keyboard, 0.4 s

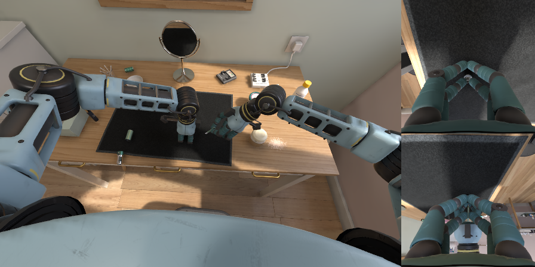R 63 517 307, -56 82 5, -10 0 -100, 0, tips 19 -7 131, 19 6 130, -19 8 131, -19 -8 131. L -58 590 322, -8 100 2, 9 -1 100, 0, tips 19 5 131, 19 -8 131, -19 -10 131, -19 10 131. Base. Head 6 60. Camera 618, 0 87 49, 100 0 0

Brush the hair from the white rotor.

L> r1 z32 thumb 0 22 2 index 0 -21 1 middle 0 -16 1 ring 0 17 1
